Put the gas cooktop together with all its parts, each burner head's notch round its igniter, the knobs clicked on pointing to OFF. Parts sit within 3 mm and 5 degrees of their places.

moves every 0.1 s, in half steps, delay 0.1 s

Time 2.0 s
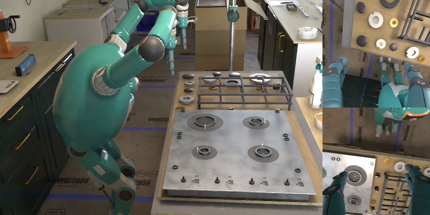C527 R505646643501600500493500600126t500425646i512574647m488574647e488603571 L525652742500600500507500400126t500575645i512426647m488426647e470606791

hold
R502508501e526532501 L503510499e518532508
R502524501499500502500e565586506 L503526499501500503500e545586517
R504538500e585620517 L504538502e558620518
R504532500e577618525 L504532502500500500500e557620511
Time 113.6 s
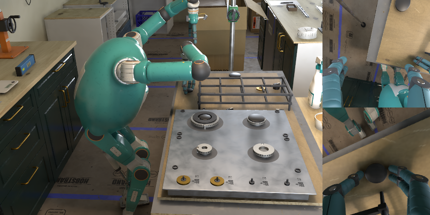C527 R530708715502600501545499589056t500463645i512535646m488536646e538653641 L543659785500600500506500400126t500575645i512426647m488426647e502633838

Rm500495500
Rt500505500i500495500m500495500
Rt500505500i500495500m500495500
Rt500505500
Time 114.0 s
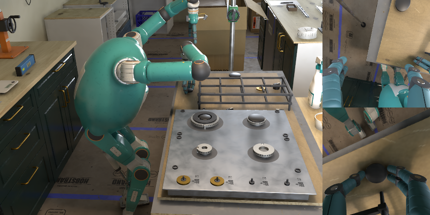C527 R530708715502600500545499589047t500467645i512532646m488531646e538653641 L543659785500600500506500400126t500575645i512426647m488426647e502633838

Rt500505500i500495500m500495500
Rt500501500m500500501
Rt500503499i500498500m500498500
Rt500510498i500494499m500494499
Rt500516496i500490498m500489498
Rt500516495i500489497m500488497
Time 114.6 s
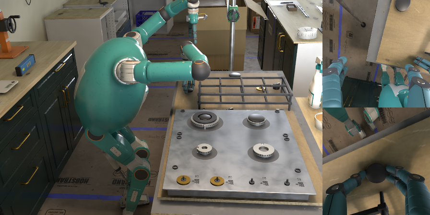C527 R530708716502600500545499589043t500470645i512530646m488530647e538653641 L543659785500600500506500400126t500575645i512426647m488426647e502633838

R499502497t500516496i500488497m500487497
R499490497i500487497
R499472493
R501448474m500487497e488462473
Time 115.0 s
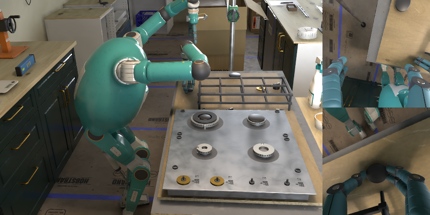C527 R529705715501600500545499589042t500470645i512529646m488530646e538652641 L543659785500600500506500400126t500575645i512426647m488426647e502633838

R501432450
R503426433
R502426419500498500500
R503436409
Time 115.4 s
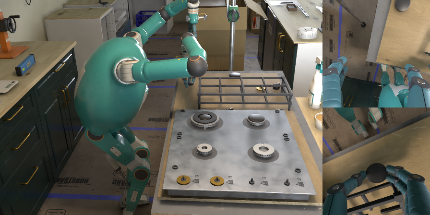C527 R530690701502600500544499590042t500470645i512529646m488530646e531643627 L543659785500600500506500400126t500575645i512426647m488426647e501633838

R502450402
R502468395499498502500
R502484391
R503492389
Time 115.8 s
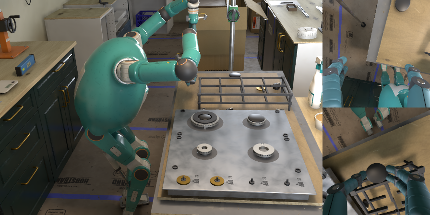C527 R530682678501600501543499590042t500470645i512529646m488529646e516640606 L543659785500600500506500400126t500575645i512426647m488426647e501633838

R503498389500498500500
R503500389
R504500387
R503500389497498501500
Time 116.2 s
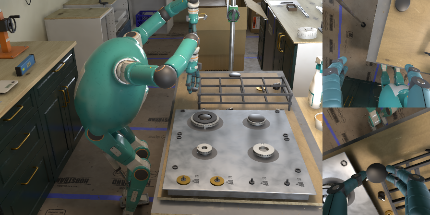C527 R531682654501600501542498591042t500470645i512529646m488529646e493638590 L543659785500600500506500400126t500575645i512426647m488426647e501633838

R501502388
R503504389500498500500
R503504389
R501502388498498499500e426486494
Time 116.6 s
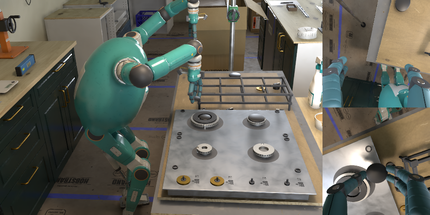C527 R532683629501600501541499591042t500470645i512529646m488529646e471633586 L543659785500600500506500400126t500575645i512426647m488426647e501633838

R502502386
R503502389498498499500
R503504389
R503504389500498500500
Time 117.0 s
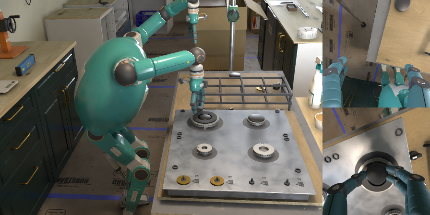C527 R532683604501600500540499592042t500470645i512529646m488529646e459631585 L543659785500600500506500400126t500575645i512426647m488426647e501633838

R503504389500496500500
R504504387
R503502389498498499500
R503502389
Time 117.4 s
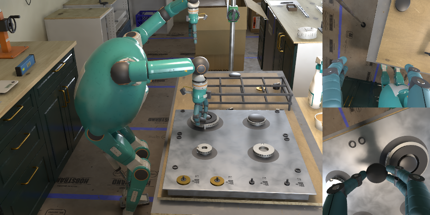C527 R533684580501600501539498592042t500470645i512529646m488529646e458630586 L543659785500600500506500400126t500575645i512426647m488426647e501633838

R503502389498498499500
R504504392
R504504401497498501500
R503502422497498501500
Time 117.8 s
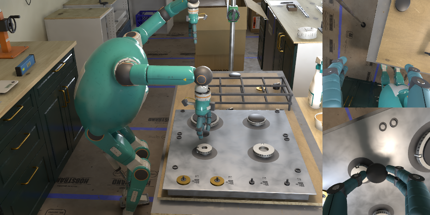C527 R533685556501600501537499593042t500470645i512529646m488529646e464632585 L543659785500600500506500400126t500575645i512426647m488426647e501633838

R502502448
R500500476
R501500494
hold
